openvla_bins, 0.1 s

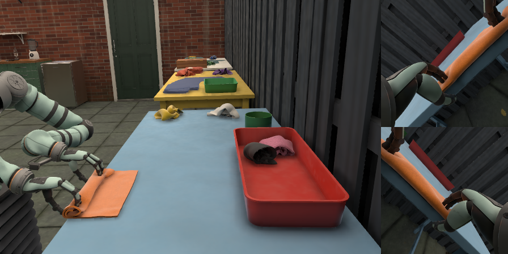R -319 207 798, 51 83 22, 86 -47 -19, 41, tips 13 13 104, 18 66 105, 4 66 105. L -312 156 968, 50 83 22, -86 47 19, 40, tips 12 -13 104, 18 -66 105, 4 -66 105. Base. Camera 425, -4 -96 -29

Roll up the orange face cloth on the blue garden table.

126 129 128 128 130 119 124 128 128 128 128 128 128 128 128 128 127 128 128 128 130 120 125 128 128 128 127 128 128 128 128 128 128 128 128
